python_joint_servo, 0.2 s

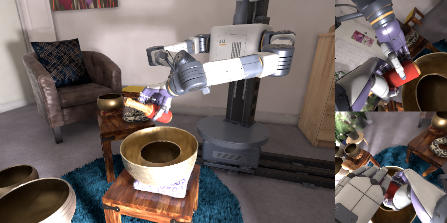R joints 80 13 -87 84 -134 88 -9, 661 7 537, 54 45 -71, 16 -88 -44, 47, tips 16 16 124, 22 78 125, 4 78 125, -12 78 122, -27 75 109. L joints 81 16 -86 43 -38 62 76, 698 3 549, 26 -40 -88, 29 90 -33, 45, tips 15 -15 124, 22 -76 125, 4 -76 125, -12 -71 122, -27 -73 109. Torso joints 279. Base. Camera 1132 498 781, -68 -65 -33, -69 72 -1
right.servo_j([1.391, 0.229, -1.525, 1.465, -2.339, 1.541, -0.150])
right.gripper.move(0.047)
right.move_thumb(0.016, 0.016, 0.124)
right.move_index(0.022, 0.078, 0.125)
right.move_middle(0.004, 0.078, 0.125)
right.move_ring(-0.012, 0.078, 0.122)
right.move_little(-0.027, 0.075, 0.109)
left.servo_j([1.409, 0.281, -1.509, 0.752, -0.667, 1.075, 1.331])
left.gripper.move(0.045)
left.move_thumb(0.015, -0.015, 0.124)
left.move_index(0.022, -0.076, 0.125)
left.move_middle(0.004, -0.076, 0.125)
left.move_ring(-0.012, -0.071, 0.122)
left.move_little(-0.027, -0.073, 0.109)
torso.move(0.279)
base.move(0.000, 0.000, 0.000)

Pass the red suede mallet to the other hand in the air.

right.servo_j([1.391, 0.228, -1.525, 1.463, -2.339, 1.542, -0.151])
right.gripper.move(0.035)
right.move_thumb(0.016, 0.015, 0.124)
right.move_index(0.022, 0.079, 0.125)
right.move_middle(0.004, 0.079, 0.125)
right.move_ring(-0.012, 0.079, 0.122)
right.move_little(-0.028, 0.076, 0.109)
left.servo_j([1.410, 0.282, -1.510, 0.756, -0.668, 1.072, 1.334])
left.gripper.move(0.031)
left.move_thumb(0.018, -0.052, 0.113)
left.move_index(0.021, -0.053, 0.119)
left.move_middle(0.004, -0.063, 0.122)
left.move_ring(-0.012, -0.068, 0.122)
left.move_little(-0.027, -0.071, 0.109)
